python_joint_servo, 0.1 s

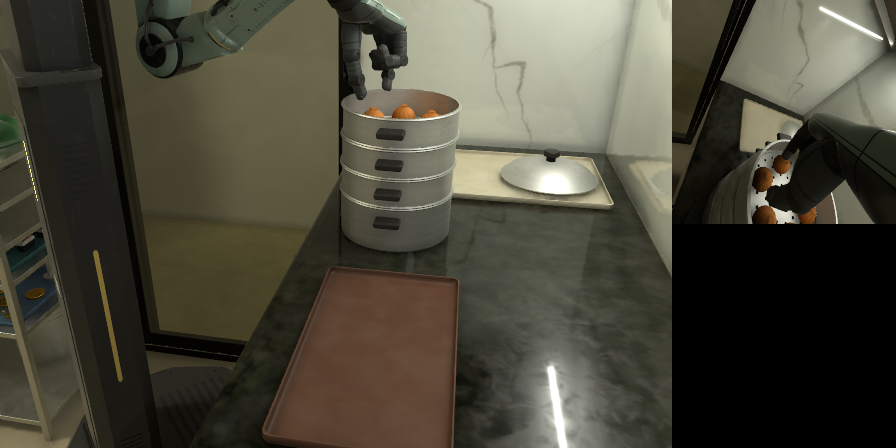R joints 58 -4 129 36 -104 -59, 372 -232 1078, 5 -9 -99, 96 27 3, 30, tips 20 22 149, 19 90 150, 8 52 89, -13 48 79. Torso joints 830. Base. Camera -247 -1131 1336, 46 77 -44, 86 -52 0
arm.servo_j([1.006, -0.064, 2.259, 0.632, -1.819, -1.031])
arm.gripper.move(0.030)
arm.move_thumb(0.020, 0.022, 0.149)
arm.move_index(0.019, 0.090, 0.150)
arm.move_middle(0.008, 0.052, 0.089)
arm.move_ring(-0.013, 0.048, 0.079)
torso.move(0.830)
base.move(0.000, 0.000, 0.000)

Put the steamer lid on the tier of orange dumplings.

arm.servo_j([1.006, -0.064, 2.257, 0.633, -1.819, -1.031])
arm.gripper.move(0.033)
arm.move_thumb(0.020, 0.018, 0.150)
arm.move_index(0.020, 0.095, 0.151)
arm.move_middle(0.007, 0.052, 0.095)
arm.move_ring(-0.013, 0.048, 0.080)
